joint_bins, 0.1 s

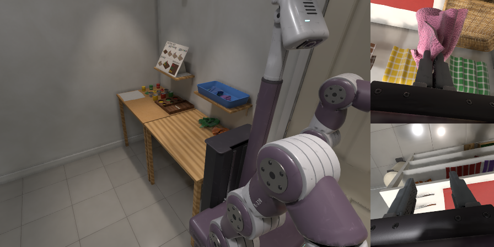R joints 9 14 -9 140 0 35 -10, 328 -232 316, 1 1 -100, 0 100 1, 58. L joints 3 -11 1 118 3 39 -4, 429 198 516, 56 0 -83, 0 100 0, 8. Torso joints 769. Base. Camera 252 -476 951, -72 48 -50, 54 84 2

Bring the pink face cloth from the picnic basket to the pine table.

128 128 128 128 128 128 128 157 128 128 128 128 128 128 128 11 128 116 111 128
